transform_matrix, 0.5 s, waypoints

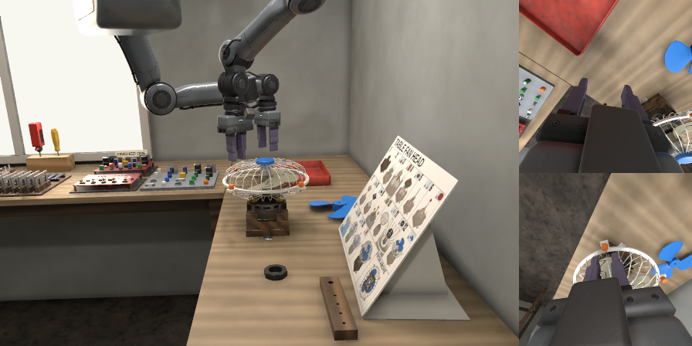R 290 58 198, 0 0 -100, 98 20 0, 23. L 490 211 178, 0 0 -100, 0 -100 0, 64. Base. Camera -263 -1033 473, 48 84 -26, 86 -51 -4
right matrix: -0.196 0.981 -0.002 0.290 0.981 0.196 0.000 0.058 0.000 -0.002 -1.000 0.198; gripper: 0.023
left matrix: 1.000 0.000 0.000 0.490 0.000 -1.000 0.001 0.211 0.000 -0.001 -1.000 0.178; gripper: 0.064
base: 0.000 0.000 0.000

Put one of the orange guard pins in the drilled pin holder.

right matrix: -0.251 0.968 -0.002 0.289 0.968 0.251 0.002 0.072 0.003 -0.002 -1.000 0.181
left matrix: 1.000 0.000 0.000 0.490 0.000 -1.000 0.000 0.210 0.000 0.000 -1.000 0.178
